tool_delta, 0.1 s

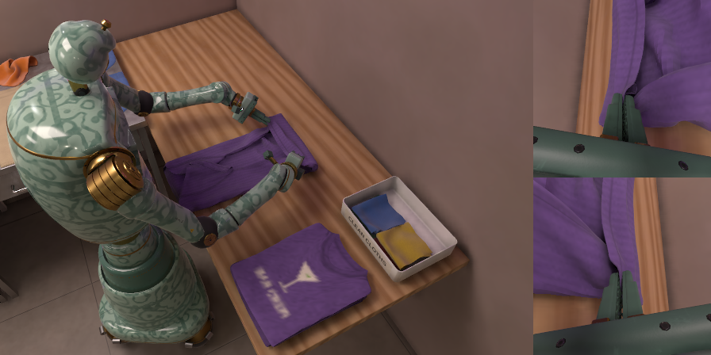R 73 1125 1012, 31 53 79, 42 -82 39, 4. L -37 1123 1230, 82 53 -21, -56 82 -12, 3. Base. Camera 1984, -3 77 64, 100 3 0

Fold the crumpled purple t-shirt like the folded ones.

R513488488500500500496 L511513486500500500499
